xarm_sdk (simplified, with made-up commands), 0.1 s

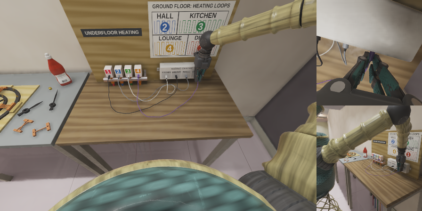R 725 -410 89, 0 0 -100, -17 -98 1, 12. Base. Head -12 49. Camera 126 -18 593, 64 -14 -76, -22 -98 0
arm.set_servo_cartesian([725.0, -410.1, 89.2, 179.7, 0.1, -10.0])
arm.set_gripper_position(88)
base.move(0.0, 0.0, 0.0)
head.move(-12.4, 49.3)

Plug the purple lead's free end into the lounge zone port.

arm.set_servo_cartesian([729.9, -410.8, 89.3, 179.8, 0.1, -10.0])
arm.set_gripper_position(0)
head.move(-12.3, 49.3)
